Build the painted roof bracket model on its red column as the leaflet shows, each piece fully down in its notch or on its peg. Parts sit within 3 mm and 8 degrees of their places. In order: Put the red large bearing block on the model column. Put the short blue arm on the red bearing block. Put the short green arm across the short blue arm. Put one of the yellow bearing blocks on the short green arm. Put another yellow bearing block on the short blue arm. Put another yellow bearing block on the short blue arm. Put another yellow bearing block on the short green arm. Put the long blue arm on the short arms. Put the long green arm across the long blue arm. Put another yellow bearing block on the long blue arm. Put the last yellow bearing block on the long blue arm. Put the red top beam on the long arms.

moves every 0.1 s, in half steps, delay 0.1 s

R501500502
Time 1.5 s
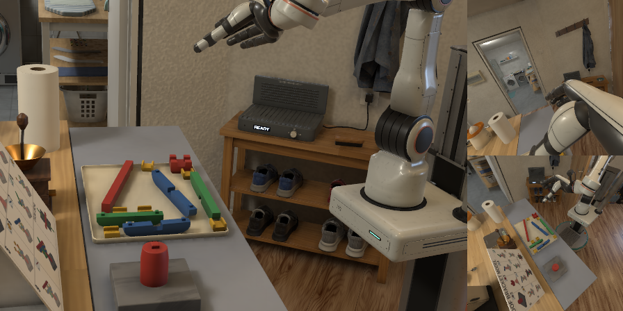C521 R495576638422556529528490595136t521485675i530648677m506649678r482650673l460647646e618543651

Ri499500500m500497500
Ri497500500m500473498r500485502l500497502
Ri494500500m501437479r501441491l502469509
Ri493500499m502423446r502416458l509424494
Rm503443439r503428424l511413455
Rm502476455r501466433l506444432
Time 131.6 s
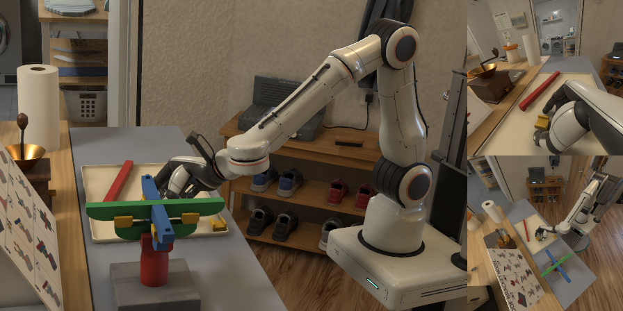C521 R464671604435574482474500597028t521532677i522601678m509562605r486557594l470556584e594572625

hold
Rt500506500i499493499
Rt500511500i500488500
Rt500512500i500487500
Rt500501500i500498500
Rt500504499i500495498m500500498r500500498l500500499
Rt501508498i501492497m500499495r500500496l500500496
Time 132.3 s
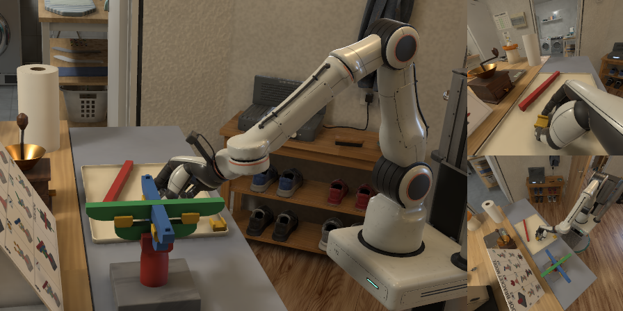C521 R464671604435574482474500597016t521540677i522591679m509562606r486557594l470556584e594572625

Rt501511498i501491498m500499495r500500496l501500496
Rm500500495r500500496l501501496
Rt501510498i501491498m500500495r500500496l501501496
Rr500500496
Rm500500496r500501496l500501497
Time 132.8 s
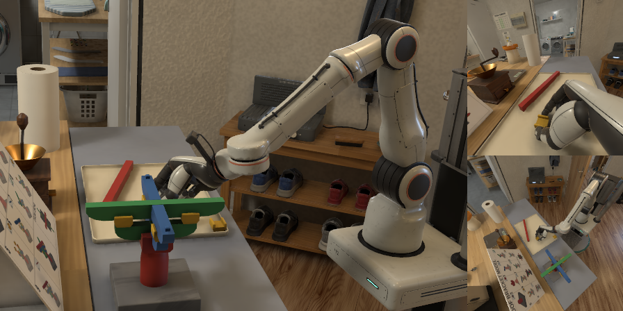C521 R464671604435574482474500597013t521542677i522590678m509562599r486557588l470556579e594572625

R501490502m500500496r500501496l500501497
R500474500
R502452499m500500496r499501496l500501497
R502430499
R502414493m500501497r499502498l500501498
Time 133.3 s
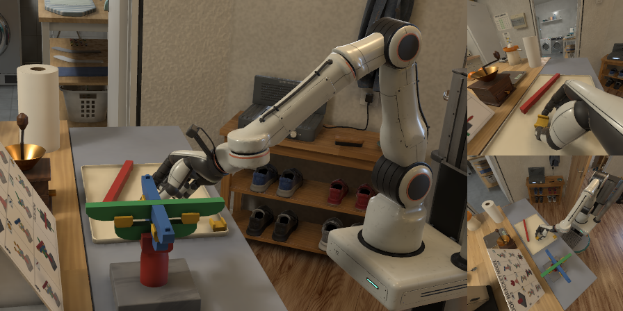C521 R464666604435574483474500597013t521542677i522590678m509562593r486558583l470558574e597571626

R504404480500496500500
R506404464500490500500m500502498r500502499l500501499
R508410448500482500500
R510418438500474500500r500502499
R512428434500468500500
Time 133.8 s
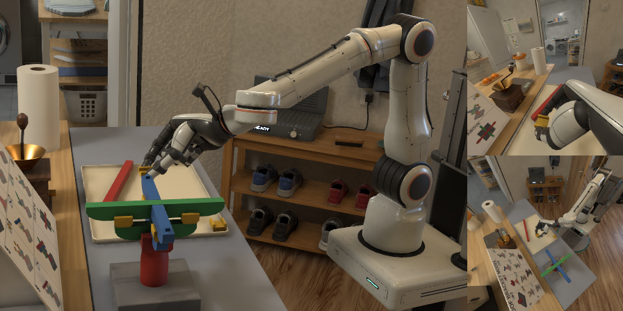C521 R465641596437574478467500594014t521542677i522590678m509564589r486560580l469559572e605569630

R509438431498462501500
R509448431498462501500
R509456434497462500500
R510462436497462500500
R510462436498462501500
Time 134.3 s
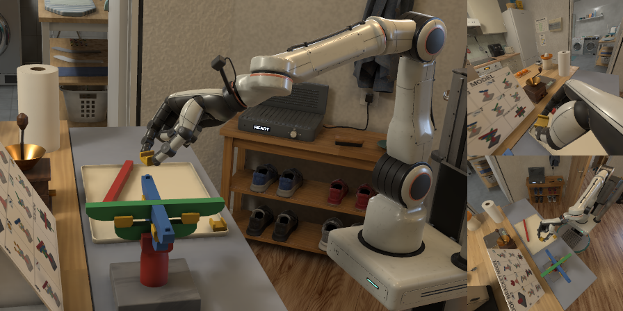C521 R469625574449575457436500577014t521542677i522590678m509564589r486561580l469560572e612568634

R510468436498462501500
R508472435497462500500
R508474435497462500500
R506476437497462500500
R508476435497462500500
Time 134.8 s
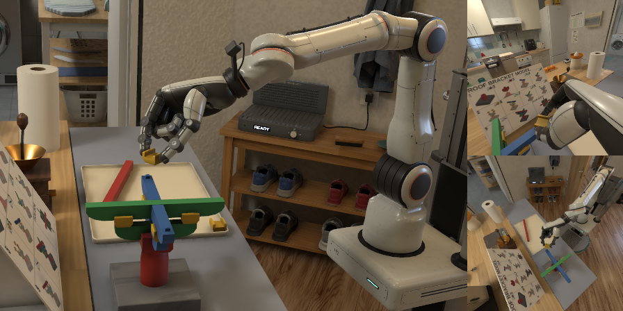C521 R472617557464575444415500553014t521542677i522590678m509564589r486561580l469560572e612568634

R508478435497462500500
R508482435497462500500
R506484434497462500500
R505486432497462500500
R507488431497462500500
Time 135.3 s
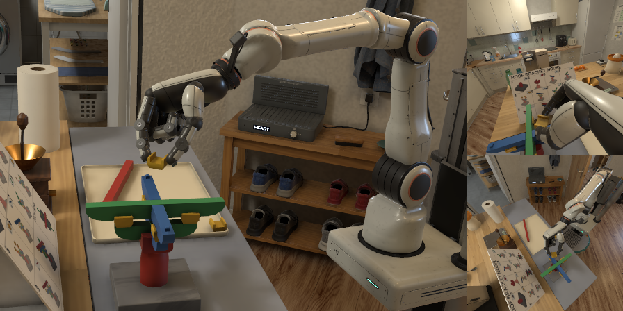C521 R476611536488575435402500517014t521542677i522590678m509564589r486561580l469560572e603569629

R508488430497462500500
R508492427497462500500
R508496424497462500500
R508510424496468498500
R509528431496476498500
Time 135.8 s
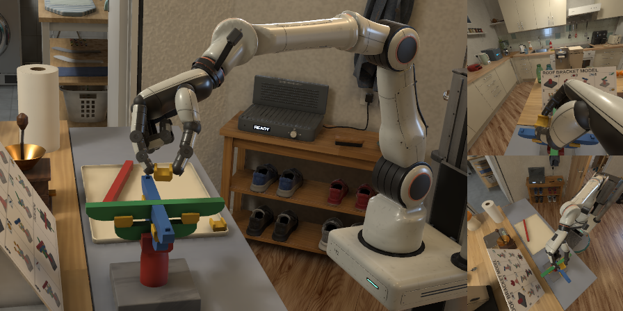C521 R479609518510576435401500485014t521542677i522590678m509564589r486561580l469560572e592573622

R508540451497486500500
R504540478497494500500
R502532496
R500520503
R501510504
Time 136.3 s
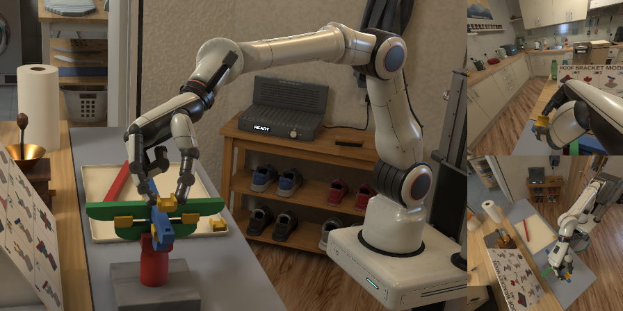C521 R481618506518575436404500473014t521542677i522590678m509564589r486561580l469560572e586576617

hold
hold
hold
hold
R505502490
R507504478
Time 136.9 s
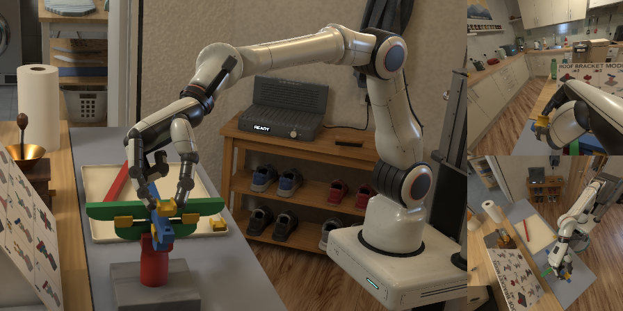C521 R481619506518575436404500473014t521542677i522590678m509564589r486561580l469560572e586576616

R509506471498500501500
R508506475
R507506486
R505504496
R501506504
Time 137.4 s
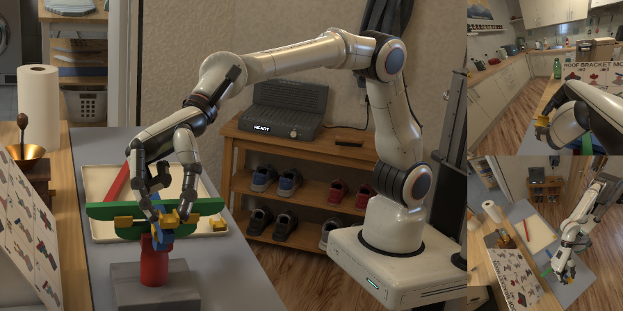C521 R482622500518574436404500473014t521542677i522590678m509564589r486561580l469560572e585577614

R501506504
R500506503
R500506503
hold
hold
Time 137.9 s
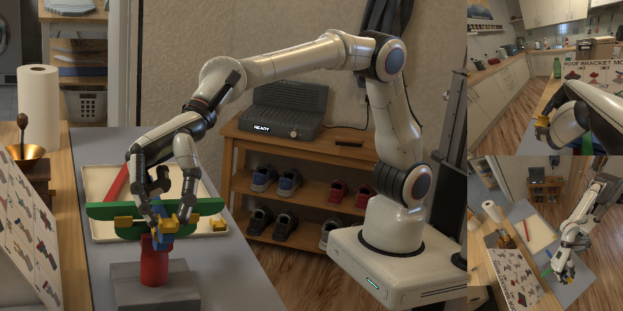C521 R482624500518574435404500473014t521542677i522590678m509564589r486561580l469560572e585577614

hold
R503498503
Rt500508498i501493498
Rt500503499i500498499
R501498502501500502500t500499500i500501500
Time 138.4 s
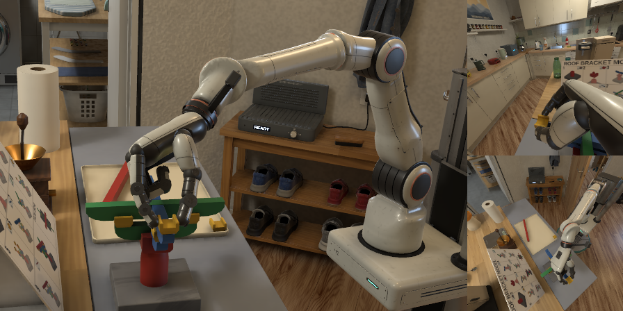C521 R482624500518574435404500473014t521542677i522591678m509564589r486561580l469560572e585577614

Rt500498500i500501500
Rt500498500i500501500
Rt500497500i500502500
Rt500495500i500506500m500499502r500499502l500499502
Rt501493500i500508500m500501505r500500505
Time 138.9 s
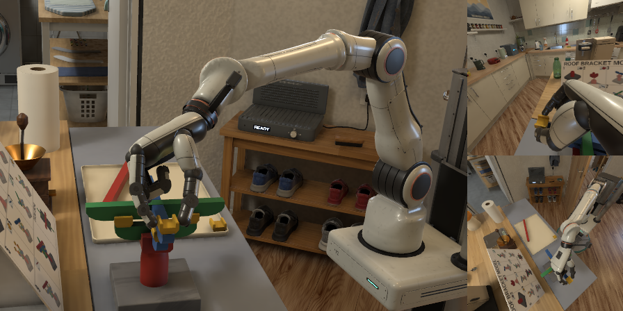C521 R482624500517575436404499473020t521537677i522594678m509564589r486561580l469559572e585577614

R501494504m500500507r500498505l501497507
R501478504m500500508r500495506l502496506
R501462507t500499500m500500508r500496506l501498507
R508452528m500500505r500498505l501499505
R512454553m499500503r500500503l500501504
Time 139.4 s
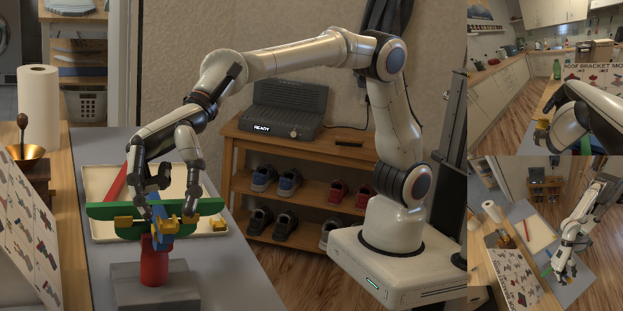C521 R483618502517575436404499473029t522532677i522601678m509564601r486556589l469555582e587576616

R518468582m499500502r500500503l501500503
R522490600499498498500m500500502
R525506608m500499502r500501502
R526512613m500499502r500501502
R526516610m500499502
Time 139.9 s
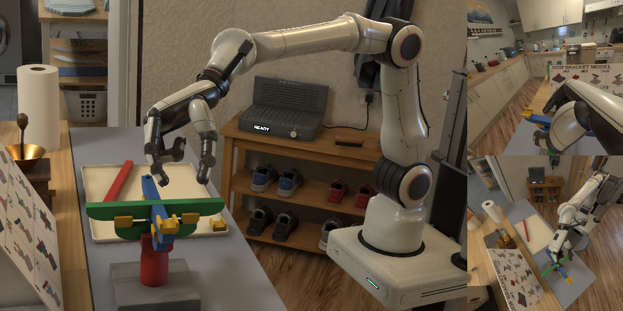C521 R488616528517574435404498473028t522532677i522601678m509563604r486557593l470555585e600570628

R526520607m500499502
R524526604
R525530605
R524532604
R525536605502496499500
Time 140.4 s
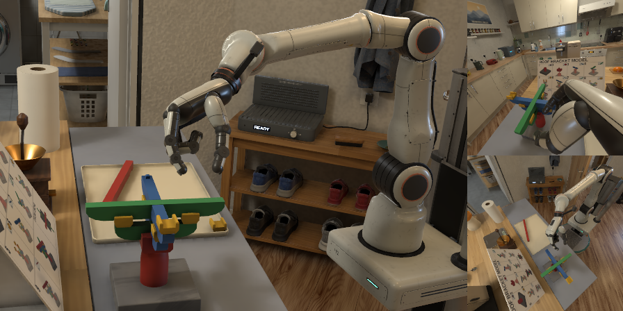C521 R494622553517574435404498473028t522532677i522601678m509561605r486557594l470555585e611568635

R525542603
R524548598
R523554594
R520560591
R519570584
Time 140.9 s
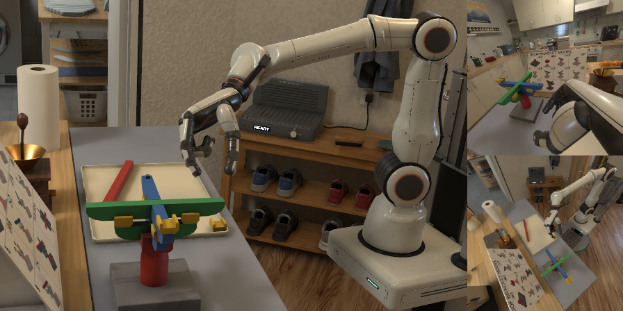C521 R500636582517574435404498472028t522532677i522601678m509561605r486557594l470555585e619568637

R517580575
R514588556
R510584536
R507574520
R502552509
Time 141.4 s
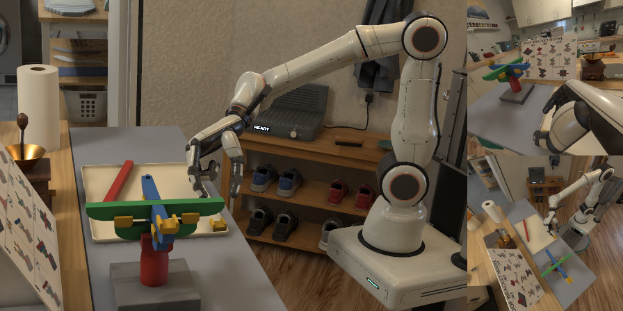C521 R503657595518574435404499472028t522532677i522601678m509561605r486557594l470555585e613568638

R501526502
R500506500503500500500
hold
R501498502
hold
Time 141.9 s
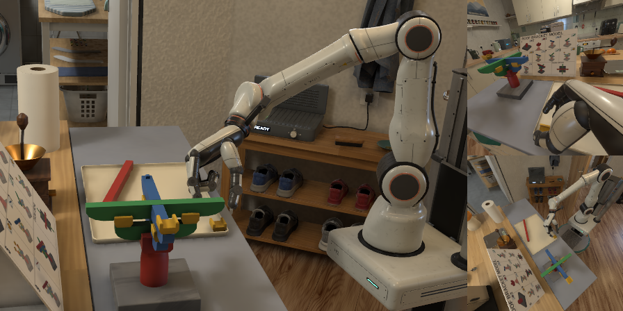C521 R503661596518575436404499471028t522532677i522601678m509561605r486557594l470555585e612568638

hold
R502510499
R502522499
R503526500
R501524502
R501520502
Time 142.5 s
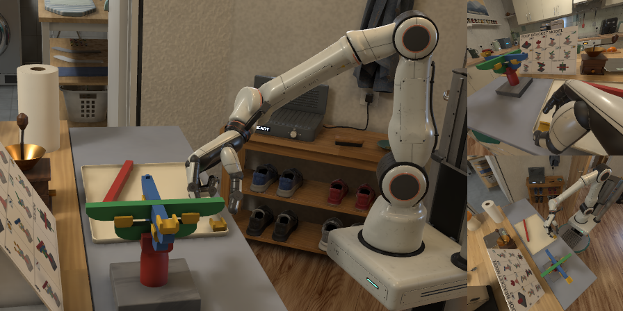C521 R503665595518575436404499471028t522532677i522601678m509561605r486557594l470555585e609568638

R500514500
R492506497
R483500496
R479500494
R479500494
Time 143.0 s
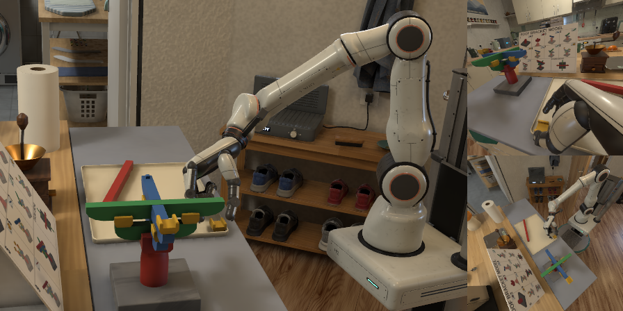C521 R501668595519575436404499471028t522532677i522601678m509561605r486557594l470555585e605569639

R479498494
R481498493
R479498494
R483498496
R498498501
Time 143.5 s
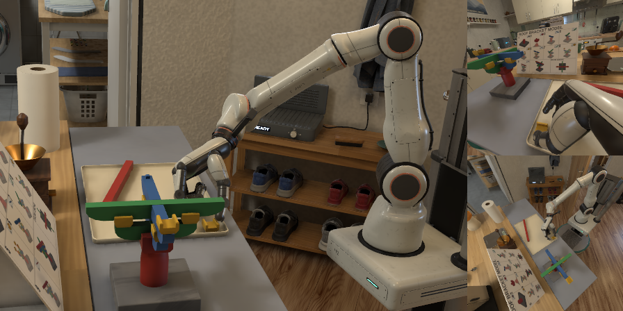C521 R495668593519575436404499471028t522532677i522601678m509561605r486557594l470555585e601569639

R514496504
R514496504
hold
hold
hold
